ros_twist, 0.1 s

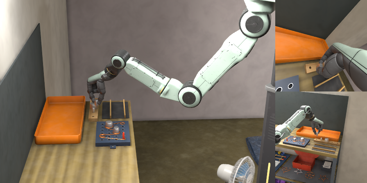R 695 307 100, 5 1 -100, 99 14 5, 4, tips 20 40 149, 21 73 150, 9 53 76, -13 51 68. Base. Camera -827 1515 915, 67 -65 -37, -70 -72 0

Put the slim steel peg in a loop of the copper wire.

twist: {linear: {x: -0.191, y: 0.126, z: 0.004}, angular: {x: 0.00, y: 0.00, z: 0.00}}
gripper: {position: 0.000}
thumb: {thumb_x: 0.000, thumb_y: 0.000, thumb_z: 0.000}
index: {index_x: 0.000, index_y: 0.000, index_z: 0.000}
middle: {middle_x: 0.000, middle_y: 0.000, middle_z: 0.000}
ring: {ring_x: 0.000, ring_y: 0.000, ring_z: 0.000}
cmd_vel: {linear: {x: 0.000, y: 0.000}, angular: {z: 0.00}}
